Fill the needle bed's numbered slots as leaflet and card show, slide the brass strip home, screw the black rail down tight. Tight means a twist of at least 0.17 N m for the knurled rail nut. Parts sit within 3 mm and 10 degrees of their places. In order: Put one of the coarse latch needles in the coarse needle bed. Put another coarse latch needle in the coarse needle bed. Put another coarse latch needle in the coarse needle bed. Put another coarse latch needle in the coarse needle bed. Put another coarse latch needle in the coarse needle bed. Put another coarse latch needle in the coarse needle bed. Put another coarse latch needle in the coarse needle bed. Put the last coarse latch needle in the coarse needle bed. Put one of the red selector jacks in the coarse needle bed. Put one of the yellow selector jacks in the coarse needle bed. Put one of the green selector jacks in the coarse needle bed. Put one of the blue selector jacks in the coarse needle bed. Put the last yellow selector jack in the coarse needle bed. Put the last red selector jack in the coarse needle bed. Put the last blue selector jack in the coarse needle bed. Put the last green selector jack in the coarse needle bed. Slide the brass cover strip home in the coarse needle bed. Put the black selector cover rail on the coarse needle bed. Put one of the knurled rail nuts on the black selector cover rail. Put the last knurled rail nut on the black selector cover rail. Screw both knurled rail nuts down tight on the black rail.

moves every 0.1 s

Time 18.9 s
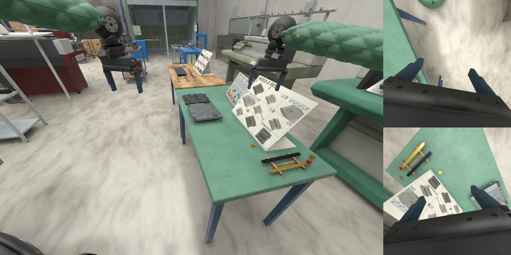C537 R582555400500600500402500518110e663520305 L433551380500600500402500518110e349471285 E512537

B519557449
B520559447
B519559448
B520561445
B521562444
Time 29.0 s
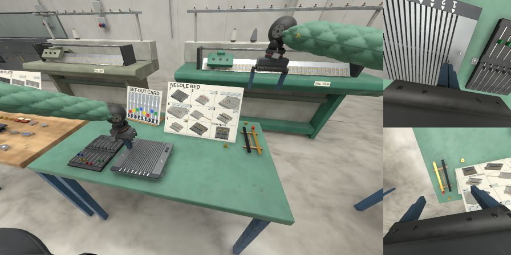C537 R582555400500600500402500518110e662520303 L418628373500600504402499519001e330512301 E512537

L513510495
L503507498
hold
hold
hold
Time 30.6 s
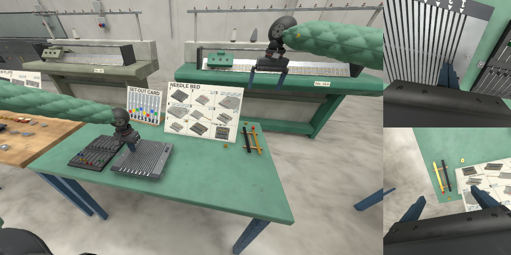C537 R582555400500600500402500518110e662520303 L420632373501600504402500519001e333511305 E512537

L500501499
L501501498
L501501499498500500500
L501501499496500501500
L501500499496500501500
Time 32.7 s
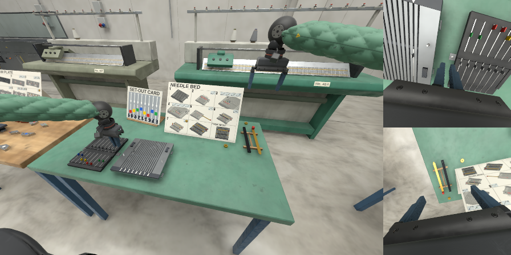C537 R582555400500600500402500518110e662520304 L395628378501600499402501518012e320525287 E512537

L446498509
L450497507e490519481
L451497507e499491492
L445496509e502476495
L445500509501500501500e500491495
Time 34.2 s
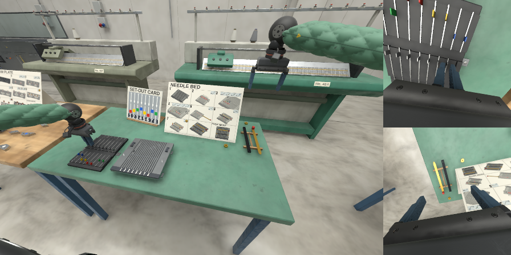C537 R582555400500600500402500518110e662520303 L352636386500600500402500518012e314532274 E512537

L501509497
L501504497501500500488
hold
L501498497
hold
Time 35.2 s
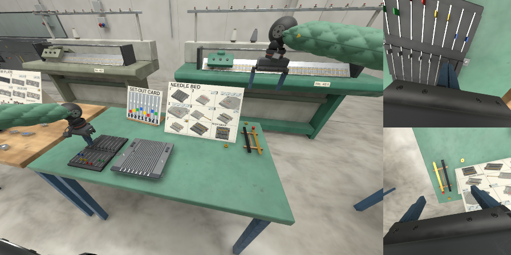C537 R583555400500600500402500518110e663520303 L354633386500600500401500517001e315530274 E512537

L539473489e500506504
L547488487e499519509
L546497487500501500500e499526512
L541499489e497530509
L537498489501500499500e502515513
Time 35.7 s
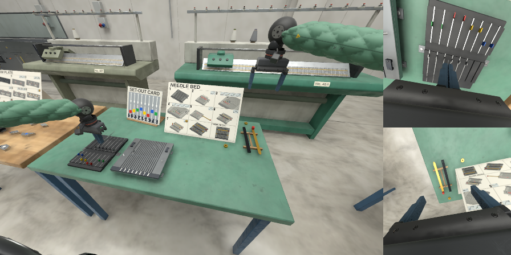C537 R582556400500600500402500518110e662520304 L375626382499600501402499518001e314534276 E512537

L542497488
L548497487501500499500
L554498486501501500500
L557498486501501500500
L556499487501501499500
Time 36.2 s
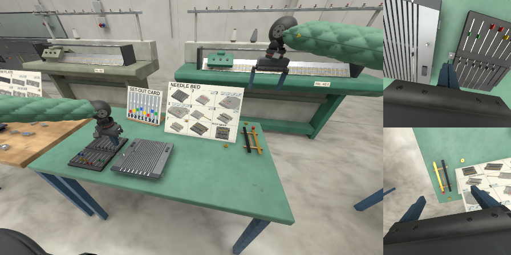C537 R583555400500600500402500518110e662520303 L400626377499600503402499518001e321522289 E512537

L556499487
L552502487501500499500
L546505488
L532509491
L515511496
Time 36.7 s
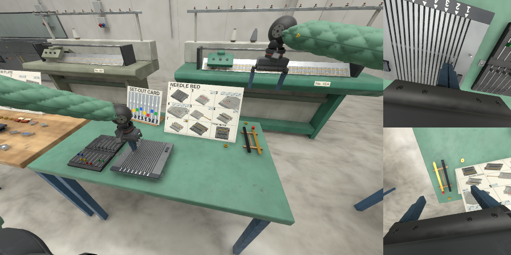C537 R582555400500600500402500518110e662519303 L424628372500600504402499518001e334508307 E512537

L504508498
hold
hold
hold
L500500499
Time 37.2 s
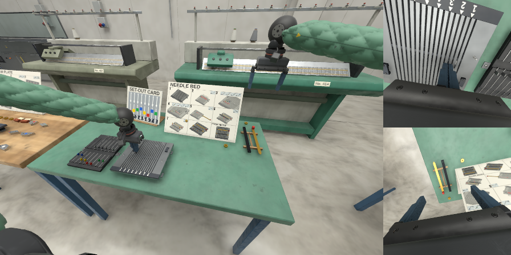C537 R582555400500600500402500518110e662519303 L425631371501600504402500518001e336509309 E512537

L500502500501501500500
L500503500
L500502499
L500501499
L500502498
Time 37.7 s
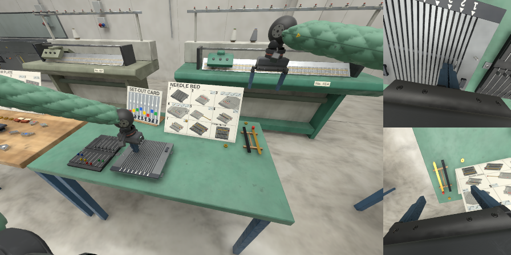C537 R582555400500600500402500518110e662519303 L425632372501600504402500519001e336509309 E512537

L500501499498500500500
L501501499496500501500
L501500499496500501500
hold
hold
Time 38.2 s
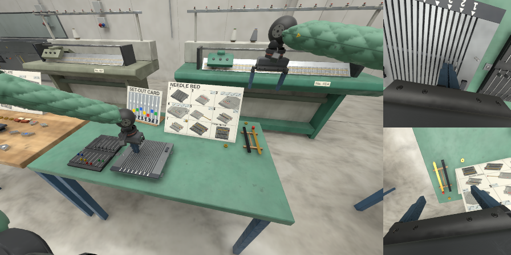C537 R582555400500600500402500518110e662519303 L425634372500600500402500519001e338508311 E512537

hold
L501498499500500500511
L501498499
hold
hold
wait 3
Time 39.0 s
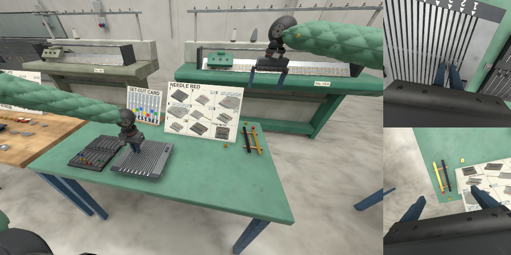C537 R582555400500600500402500518110e662519303 L425634372500600500402500519012e338508312 E512537

hold
L500497499
L499490499
L496483499
L481482502
L463487506e478515475
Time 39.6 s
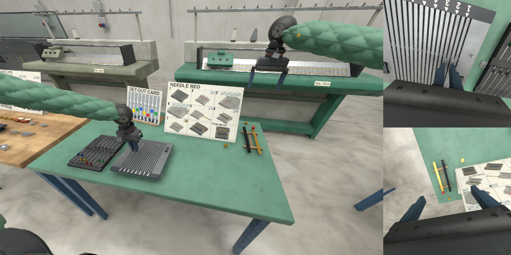C537 R582555400500600500402500518110e662519303 L422629372500600500402500520012e334509306 E512537

L449494509500499500500e473524470
L444497510e475527470
L442498511e478528471
L443498511e481530473
L443498511
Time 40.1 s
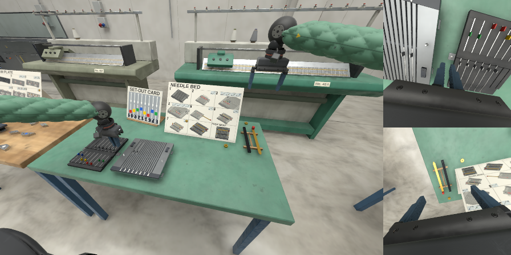C537 R582555400500600500402500518110e662520303 L394628378501600500402501519012e319526286 E512537

L445497509
L448497507e492517483
L453498506e500489494
L455498506e502481498
L457504506e499501497
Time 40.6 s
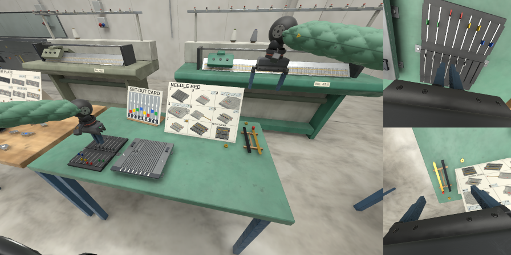C537 R583555400500600500402500518110e663520303 L369628383501600500402501519012e315532275 E512537

L462513505500499501500e497516498
L475517502e497525502
L489515499
L499508498
hold
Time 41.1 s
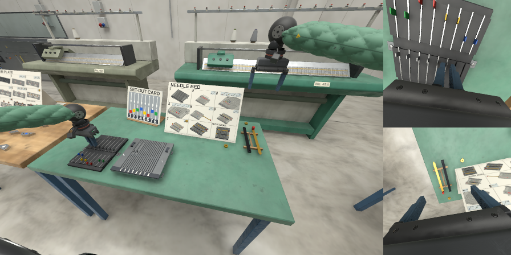C537 R582555400500600500402500518110e663520303 L358636385500600499402500518012e315534274 E512537

hold
hold
L500503497
L500508497501501500500
L500508497
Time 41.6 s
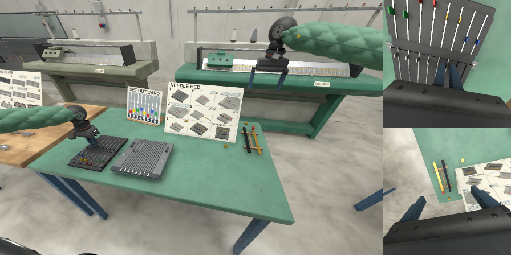C537 R582555400500600500402500518110e662520303 L358637385500600500402500518012e314536275 E512537

L500504497500500500488
hold
L501498497
hold
L501496497
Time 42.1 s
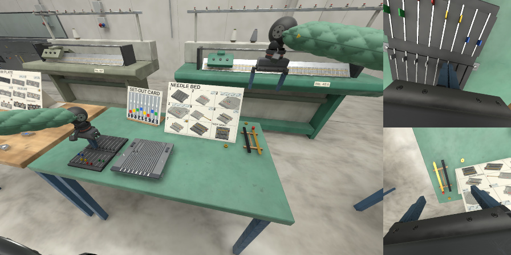C537 R582555400500600500402500518110e663520303 L358639385500600500402500518001e314538275 E512537

L501489497
L503480497
L512469495
L522465493e501494501
L532475490501501500500e500505503
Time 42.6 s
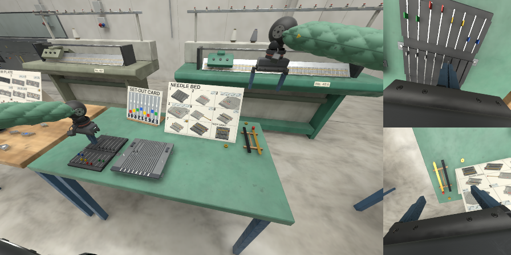C537 R583555400500600500402500518110e663520303 L362629384500600500402500518001e315530274 E512537

L538488489e499518507
L539497489501500500500e499524510
L539498489e504504516
L541498489e511479524
L545497488501500499500e516466529
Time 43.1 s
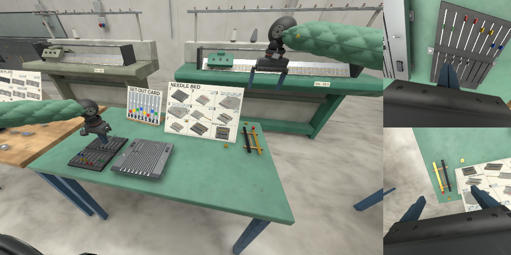C537 R582555400500600500402500518110e663520303 L383626380500600502402499518001e316531279 E512537

L550497487e520464534
L559498485
L565498484501501500500
R500499499 L569499484501501499500
L566500485
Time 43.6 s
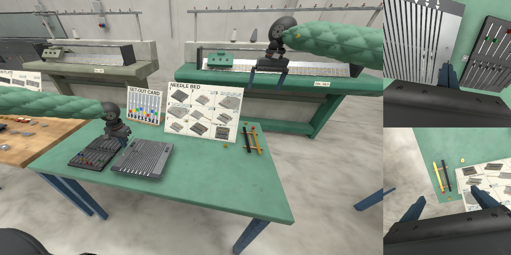C537 R582555400500600500402500518110e662520303 L413626374500600503402499519001e328512298 E512537

L556504487501500499500
L540508489
L521511493
L507509497
hold
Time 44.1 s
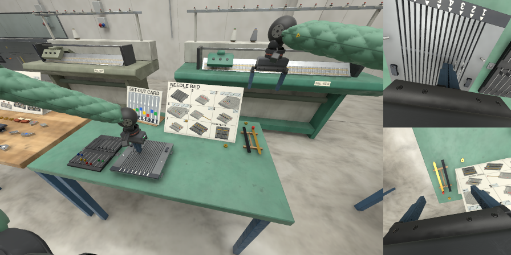C537 R582555400500600500402500518110e661519303 L430630370500600504402499519001e340505312 E512537

L500500499
hold
hold
L500500500
L500502500
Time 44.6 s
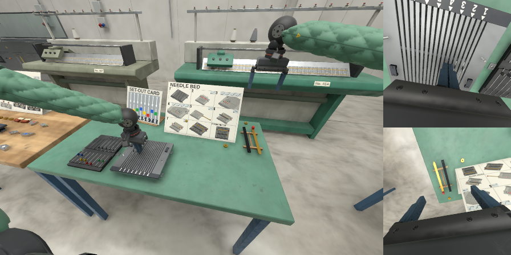C537 R582555400500600500402500518110e662520303 L430631371500600504402500519001e340505313 E512537

L500503499
L500502499
L500501499
L501502499499501500500
L501501499498501500500
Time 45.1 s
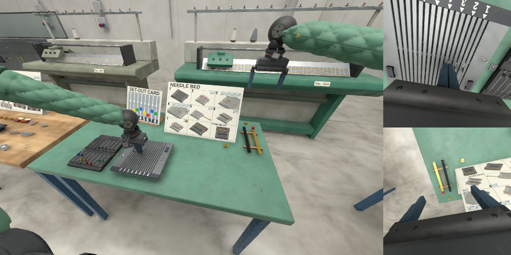C537 R582555400500600500402500518110e662519303 L430633371501600504402500519001e341506314 E512537

L501501499496500500500
hold
hold
hold
L501498498500500500511
hold
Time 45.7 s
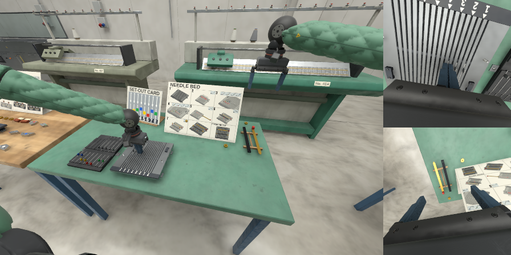C537 R582555400500600500402500518110e662519303 L430634371501600500402501519001e342506315 E512537

hold
hold
L500497499
L499490499
L496483500500500501500
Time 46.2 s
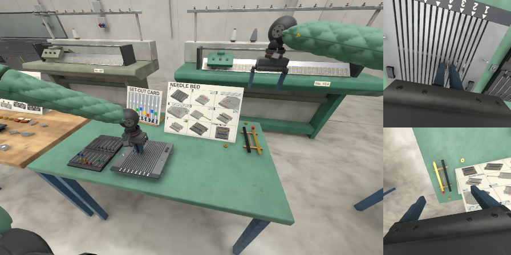C537 R582555400500600500402500518110e662519303 L430632371501600500402501519012e341505315 E512537

L481482503
L463487506
L450493509e470523469
L445497510e471527469
L443499511e475527471
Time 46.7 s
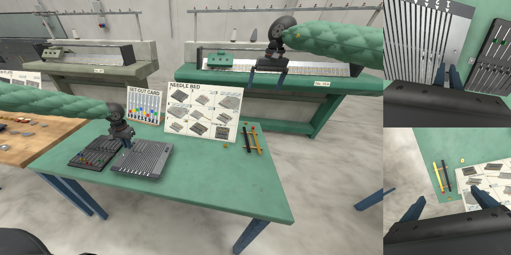C537 R582555400500600500402500518110e662519303 L411628375501600500402501519012e328514298 E512537

L444498511e479525473
L444498511500499501500e479527471
L443498510e482528473
L443498509e487523478
L443498509e494504485
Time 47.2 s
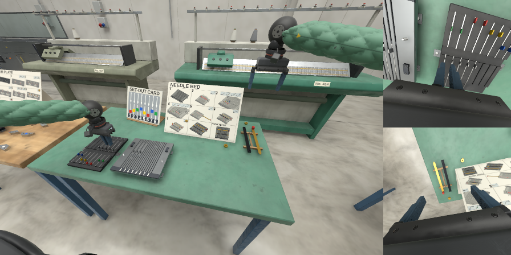C537 R582555400500600500402500518110e662520303 L382628380501600499402501519012e316531280 E512537

L448503508e498496492
L454509507e499500497
L472515503
L487515500
L497509497
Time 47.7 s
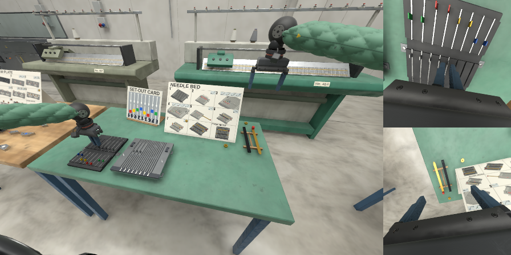C537 R582555400500600500402500518110e662520303 L364634384500600499402500518012e315532277 E512537

hold
hold
hold
hold
hold
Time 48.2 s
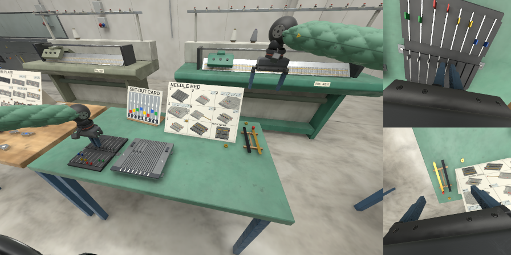C537 R582555400500600500402500518110e662520303 L364635384500600499402500518012e315532277 E512537

L500503498501499500500
L500507498
L500508497
L499504496501500500488
L500501496e500506503
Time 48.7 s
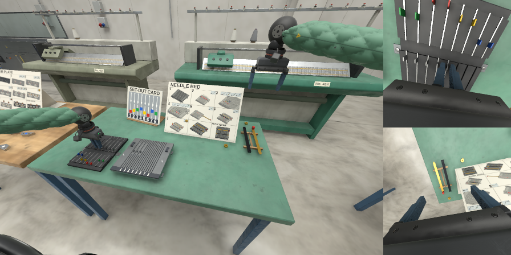C537 R582555400500600500402500518110e663520303 L364639384500600500402500517012e315535277 E512537

L500498497
hold
L500496497
L500489497
L502479497500500500500
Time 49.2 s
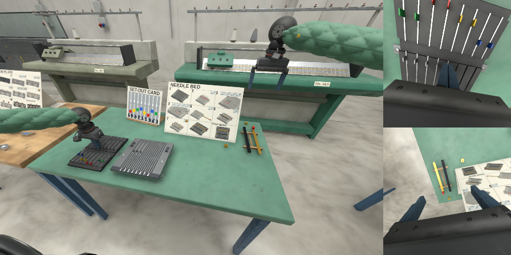C537 R582555400500600500402500518110e662520303 L364638384500600501402500518001e315533277 E512537

L511469495
L523465493
L538475489
L548488487501500500500
L554497486
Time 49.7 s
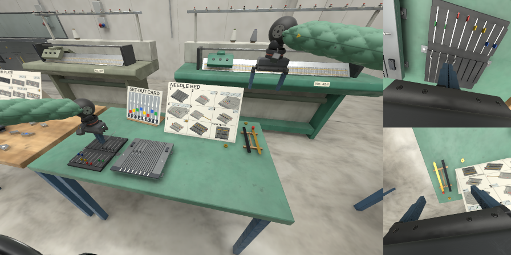C537 R582555400500600500402500518110e662520304 L378626382500600501402499518001e316529278 E512537

L559498486501501499500
L563498485501501499500
L567498484
L569498483
L570498483501501499500
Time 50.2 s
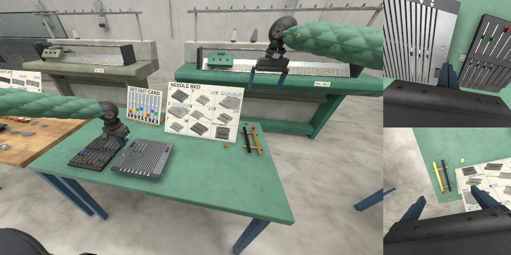C537 R582555400500600500402500518110e662520303 L410626375500600503402499518001e327514296 E512537

L565500484
L556504486501500499500
L542508490
L523510494
L508510497
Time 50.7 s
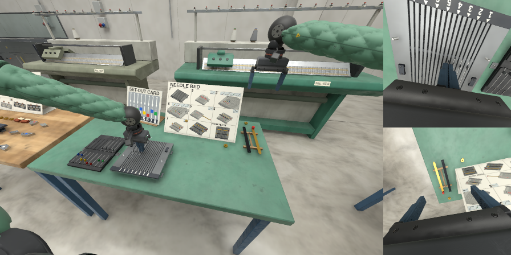C537 R582555400500600500402500518110e661519303 L434629370500600504402499519001e343503315 E512537

hold
hold
hold
hold
L501501499500501500500
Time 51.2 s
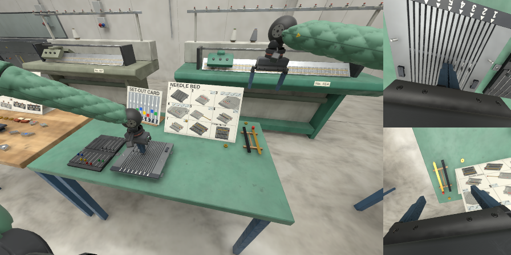C537 R582555400500600500402500518110e662519303 L435631370501600504402500519001e344503317 E512537

L501502500
L501503500
L500502499
L500501498
L501502498
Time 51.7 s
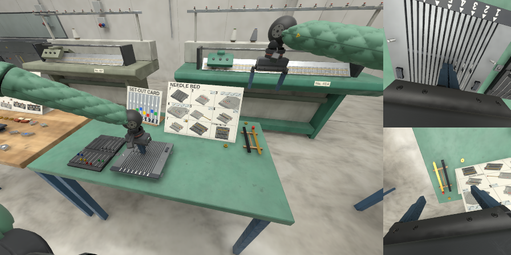C537 R582555400500600500402500518110e662519303 L435633370501600504402500519001e344504317 E512537

L501501499498500500500
L501501500496500500500
hold
hold
hold
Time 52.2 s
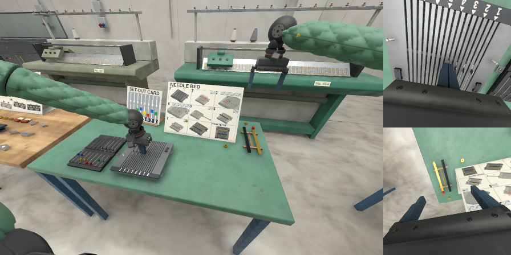C537 R582555400500600500402500518110e662519303 L435634370501600500402501519001e345504319 E512537

hold
hold
L501498498500500501511
hold
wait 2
L500497499
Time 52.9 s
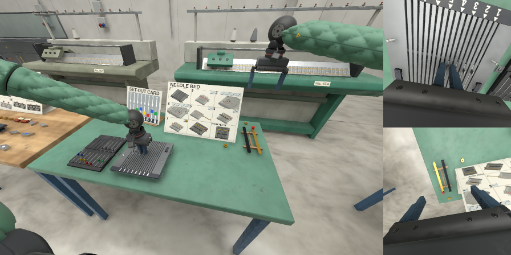C537 R582555400500600500402500518110e662519303 L435634370500600500402500519012e346504319 E512537

L499490499
L496483499
L481482503
L463487507
L450493509
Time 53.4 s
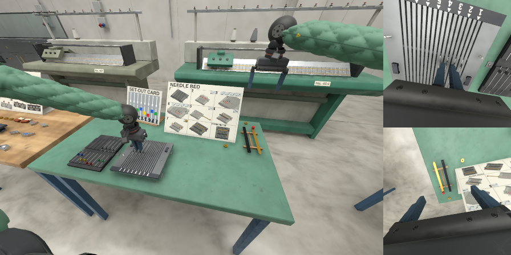C537 R582555400500600500402500518110e661519303 L427628371500600500402500519012e338505310 E512537

L445497510
L444499511e472526470
L445499511500499501500e475529472
L445498511e478529473
L445498510e481525473
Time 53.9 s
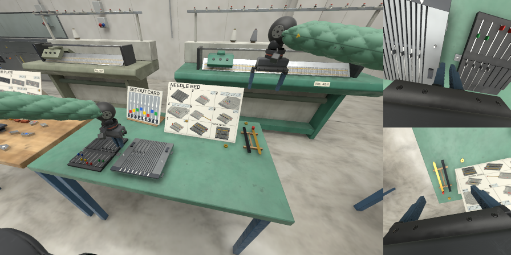C537 R582555400500600500402500518110e662520303 L399628377501600500402501519012e322521290 E512537

L443498510
L443498510
L447504508e491518484
L456511506e497506494
L472514503
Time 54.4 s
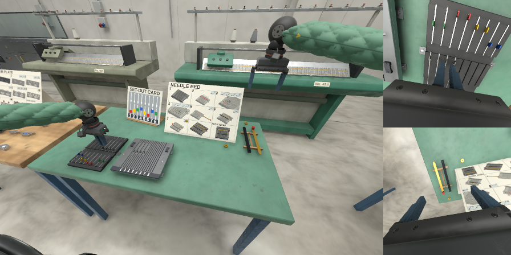C537 R582555400500600500402500518110e663520304 L373631383501600500402501519012e315534277 E512537

L487514499500499501500
L496508497
hold
hold
hold
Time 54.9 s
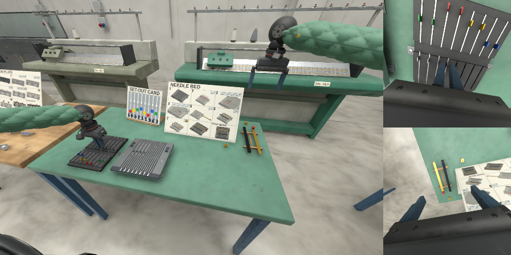C537 R582555400500600500402500518110e662520303 L370635383500600500402500518012e315535277 E512537

hold
hold
hold
L500497496
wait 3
L499502496
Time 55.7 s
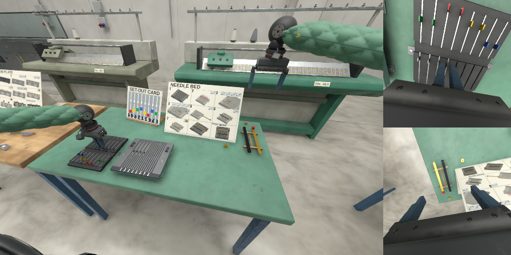C537 R582555400500600500402500518110e662520303 L370635383500600500402500518012e315535277 E512537

L499507496
L499508497
L499505497501500500488
hold
hold
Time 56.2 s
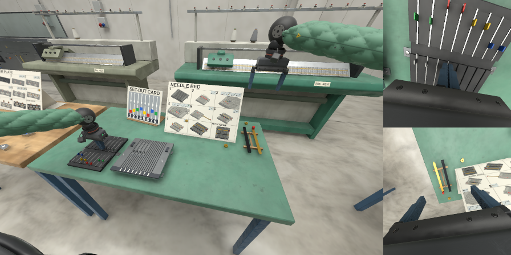C537 R582555400500600500402500518110e663520303 L370639383500600500402500518001e315538277 E512537

hold
L499496496
L500489496
L502479496
L510468494
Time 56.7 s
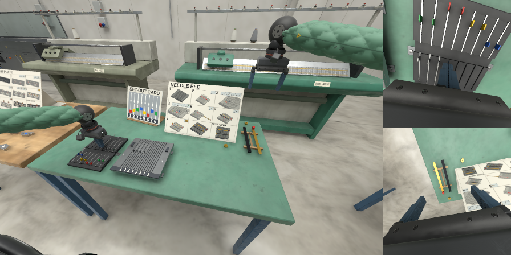C537 R582555400500600500402500518110e663520303 L371634383500600501402500518001e315536277 E512537

L521465492
L536475489
L547488488
L554497486501501500500
L559498486
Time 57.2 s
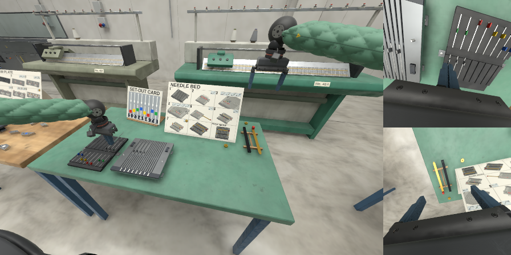C537 R582555400500600500402500518110e662520304 L392626379499600502402499519001e318528283 E512537

L565498485501500499500
L568498484501500499500
L569498483
L568498484502501499500
L563500485
